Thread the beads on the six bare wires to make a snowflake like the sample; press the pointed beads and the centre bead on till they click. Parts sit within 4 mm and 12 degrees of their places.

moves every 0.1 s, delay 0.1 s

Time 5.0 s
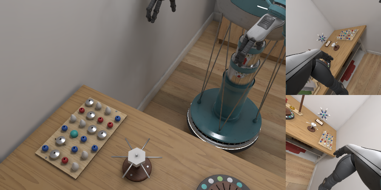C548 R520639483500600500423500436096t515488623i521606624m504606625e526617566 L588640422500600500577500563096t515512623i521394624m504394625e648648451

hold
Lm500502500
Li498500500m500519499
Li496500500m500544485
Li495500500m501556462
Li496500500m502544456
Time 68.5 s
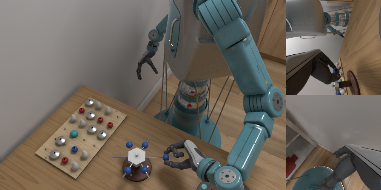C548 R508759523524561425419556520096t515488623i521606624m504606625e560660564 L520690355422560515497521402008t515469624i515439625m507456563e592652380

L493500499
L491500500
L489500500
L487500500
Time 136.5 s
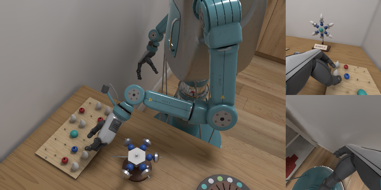C548 R508759523524561425419556520096t515488623i521606624m504606625e560660564 L455692369428570503504500600018t515477624i515431626m506457574e562664380

L494513489t500499501i500501500m500499500
L494516492t500498500i500504499
L494517495t500501500i500498500m500500501
L495516498
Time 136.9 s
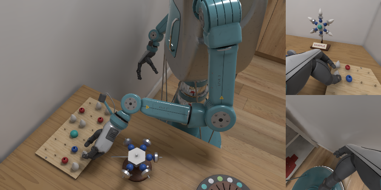C548 R508759523524561425419556520096t515488623i521606624m504606625e560660564 L452697366428570503504500600015t516475624i516433625m506456574e560664379

L497514500
L498510500
L499505500
hold
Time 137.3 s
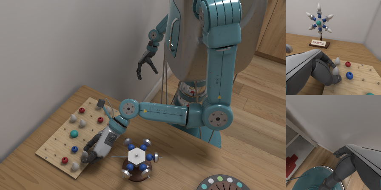C548 R508759523524561425419556520096t515488623i521606624m504606625e560660564 L451703365428570503504500600016t515475624i516432625m506457574e559665381

hold
L500500500
hold
Lt500495500i500504500
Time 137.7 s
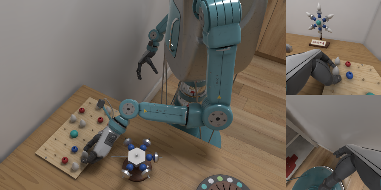C548 R508759523524561425419556520096t515488623i521606624m504606625e560660564 L451703365428570503504500600016t515475624i516432625m506457574e559665381

hold
hold
Lt500496500i500504500
Lt500499500i500504500
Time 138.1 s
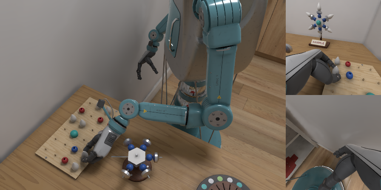C548 R508759523524561425419556520096t515488623i521606624m504606625e560660564 L451703365428570503504500600010t516471624i516435625m506457574e559665381

Li500501500
Lt500496499i500504499m500500499
Lt501491497i501507497m500500497
Lt501490497i501509497
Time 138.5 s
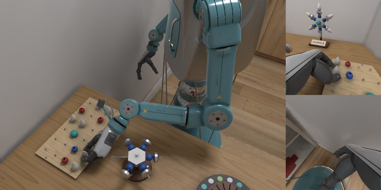C548 R508759523524561425419556520096t515488623i521606624m504606625e560660564 L451703365428570503504500600009t516470624i516436625m506457573e559665381

Lt500489497i501510497m500500497
L500499500i501509498m500500497
L500498500m500500497
L500495499m500500497
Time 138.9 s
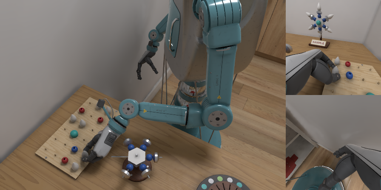C548 R508759523524561425419556520096t515488623i521606624m504606625e560660564 L451702365428570503504500600008t515469624i516437625m506457570e559665381

L500493499
L500490500501500500500m500500497e501498494
L501486500502499501500e501497493
L503483498506498501500m500500497
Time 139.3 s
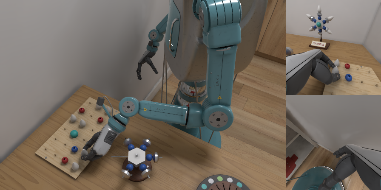C548 R508759523524561425419556520096t515488623i521606624m504606625e560660564 L451698365428569504504499600008t515469624i516437625m506456566e559664379

L507480495510497502500
L512477493514496503500m500499498
L516476490517495503500
L519476488518494503500
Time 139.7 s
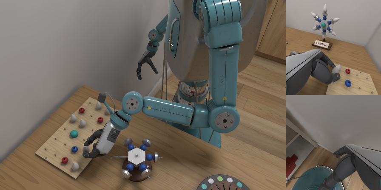C548 R508759523524561425419556520096t515488623i521606624m504606625e560660564 L456688362425565512498479598008t515469624i516437625m506456564e563662376

L522478487518494503500t502490497m500499499
L524482486518494504500e523488489
L526485484518494504500
L527488484518494503500
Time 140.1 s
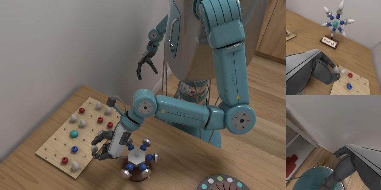C548 R508759523524561425419556520096t515488623i521606624m504606625e560660564 L464681357421558521492457590009t515469624i516437625m506455563e570658372

L528490484518494503500
L529492484518494504500
L529494483518494504500
L529497483518495503500e525487502
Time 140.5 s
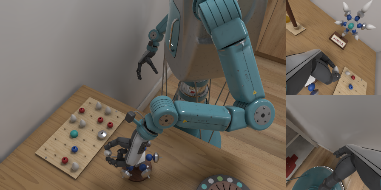C548 R508759523524561425419556520096t515488623i521606624m504606625e560660564 L478676349415545528487431571009t515469624i516437625m506455563e584652372

L529499483518495503500e523487503
L530500483518494503500e521490506
L530502484518494504500e518492508
L530504485519494504500
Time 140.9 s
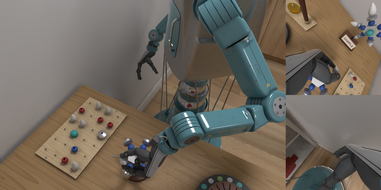C548 R508759523524561425419556520096t515488623i521606624m504606625e560660564 L490675342411533531485414549009t515469624i516437625m506455563e593648374

L529505484519494504500
L528510485518494503500
L527515487518494503500
L524520489518494504500
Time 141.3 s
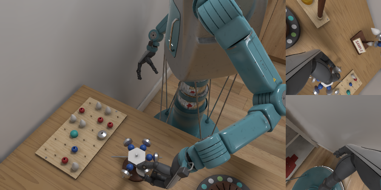C548 R508759523524561425419556520096t515488623i521606624m504606625e560660564 L502679335407520530487404523009t515469624i516437625m506455563e597646377

L520525491518495504500
L513526494516495503500
L507523498513496502500
L503516500508497501500
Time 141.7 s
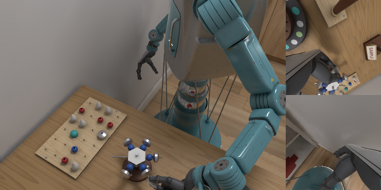C548 R508759523524561425419556520096t515488623i521606624m504606625e560660564 L509689332404508527491400498009t515469624i516437625m506455563e595649379

L501507501
hold
hold
L500500500500500500500
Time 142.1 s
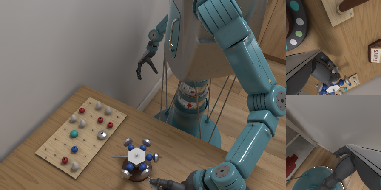C548 R508759523524561425419556520096t515488623i521606624m504606625e560660564 L509690333404508526491401495009t515469624i516437625m506455563e594650379

hold
hold
hold
L499500501
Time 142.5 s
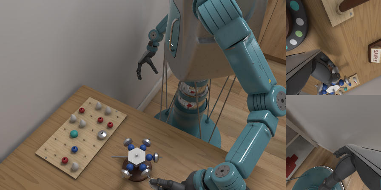C548 R508759523524561425419556520096t515488623i521606624m504606625e560660564 L509691333404507526491401495009t515469624i516437625m506455563e594650379

L498500502500501500500
L497500503
L497500503t501491498i501510497
L498500503
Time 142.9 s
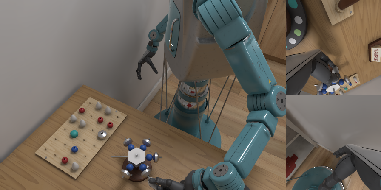C548 R508759523524561425419556520096t515488623i521606624m504606625e560660564 L508690334404507527491401495009t515469624i516437625m506455563e594650379

L498500504
L498500504
L498500504
L498500504
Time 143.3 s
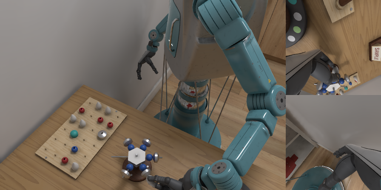C548 R508759523524561425419556520096t515488623i521606624m504606625e560660564 L507690335404507527491401495009t515470624i515437625m506455563e594650380

L498500503
hold
hold
hold
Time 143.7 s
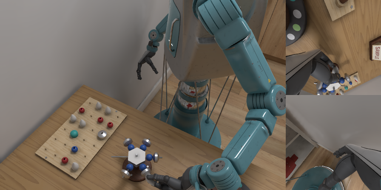C548 R508759523524561425419556520096t515488623i521606624m504606625e560660564 L507691336404508527491401495009t515470624i515437625m506455563e594651380

hold
L500500501t501496499i501504499
Lt500501500i500499500
L500500500
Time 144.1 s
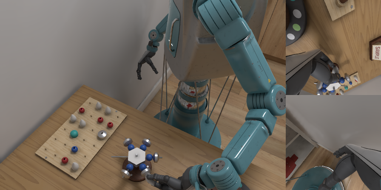C548 R508759523524561425419556520096t515488623i521606624m504606625e560660564 L507690336404507527491401495010t515470624i515436625m506455563e594651380

L501500498t500502500i500499500
L503501496t500502500i500499500
L504501495i500499500
hold
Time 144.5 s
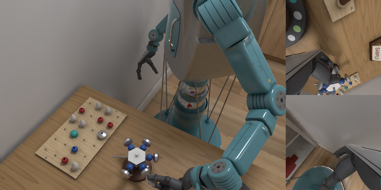C548 R508759523524561425419556520096t515488623i521606624m504606625e560660564 L508691335404507527491401495013t515472624i515435625m506455563e594650380

L501500499t500501500i500499500m500500503
Li500499500m500501506
Li500499500m500501504
Lm500501506
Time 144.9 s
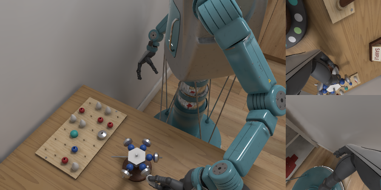C548 R508759523524561425419556520096t515488623i521606624m504606625e560660564 L508691335404507527491401495014t515473624i515433625m506456568e594650380

Lm500499504
Lt500496500i500505500m500500506
L499500500
L499500501t500496500i500505500
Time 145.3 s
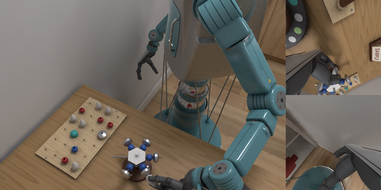C548 R508759523524561425419556520096t515488623i521606624m504606625e560660564 L508691335404507527491401495012t515472624i515435625m506456572e594650380

Lt500496500i500505500
L499500502t500495499i500506498
L499500502t502484495i503516494m500500497
L498500503t502481493i504519492
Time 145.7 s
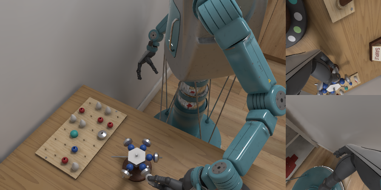C548 R508759523524561425419556520096t515488623i521606624m504606625e560660564 L507691335404507527491401495007t515469624i515439625m506456574e594650380

L496500504t502479493i503520493m500500497
L495501506t502477492i503521492m500500497
L493501508t502474489i503525489m500500497
L492500509t503469487i506528487m500500497
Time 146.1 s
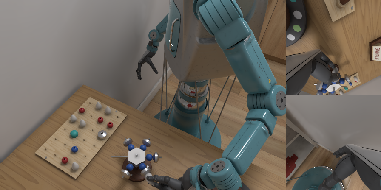C548 R508758523524561425419556520096t515488623i521606624m504606625e560660564 L507691336404508526491401496006t517469624i518441625m506456569e594651381

Lt502465484i504531484m500500497
L495500505t502463482i504535480m500500497
L499500501t503460479i507537478m500500497
L502500499m500500497
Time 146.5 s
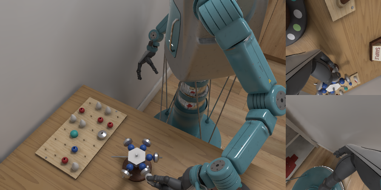C548 R508759523524561425419556520096t515488623i521606624m504606625e560660564 L507691336404508526491401496005t517468624i517441625m506456566e594651381

L501500499m500500497
hold
hold
hold
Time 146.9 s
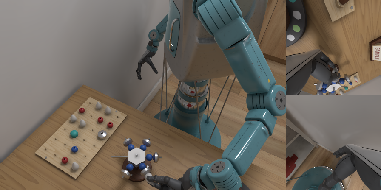C548 R508759523524561425419556520096t515488623i521606624m504606625e560660564 L507691336404508527491401495004t516468624i516441625m506456563e594650380

hold
hold
hold
Lt505463481i507534480m500499500
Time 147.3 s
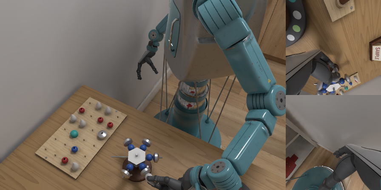C548 R508759523524561425419556520096t515488623i521606624m504606625e560660564 L507691336404508527491401495004t516468624i516441625m506456563e594650380

Lt504470487i505528486m500499499
Lt503477491i504522491
L501500499t501484495i502515495
L502500498t501488497i502511497
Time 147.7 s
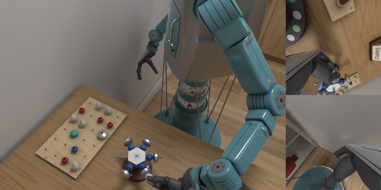C548 R508759523524561425419556520096t515488623i521606624m504606625e560660564 L507691336404508527491401495006t516468624i516440625m507455562e594651380

L502500497t501491497i502509497
L502500497t501492498i501507498
Lt501494498i501506498
Lt500495499i500504499m500500501
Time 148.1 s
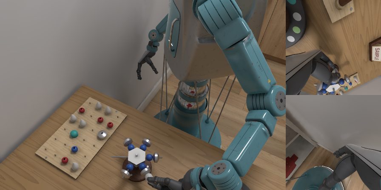C548 R508759523524561425419556520096t515488623i521606624m504606625e560660564 L507691335404507527491401495005t517468624i516441625m507455562e594650380

Lt500496499m500500502
Li500503499m500501503
Lt500497499i500502499m500500502
Lt500499500i500501500m500500499
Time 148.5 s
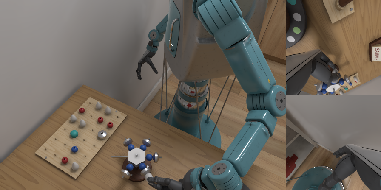C548 R508759523524561425419556520096t515488623i521606624m504606625e560660564 L507691335404507527491401495006t517468624i516440625m507456564e594650380

L502500501t500501500i500499500
Lt500501500i500499500
L502500501t500502500i500498500
L501500502t500502500i500497500
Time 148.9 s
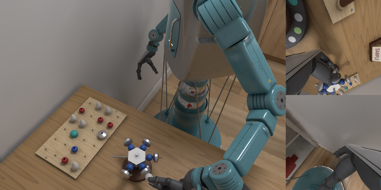C548 R508759523524561425419556520096t515488623i521606624m504606625e560660564 L508691335404508527491401495008t517470624i516439625m507455563e594650380

L502499503t500506500i500494500m500500501
L507498508t499506500i500494500m500503504
L513496513t499503500m500501507
L512490512497500498500t499501500m500499507
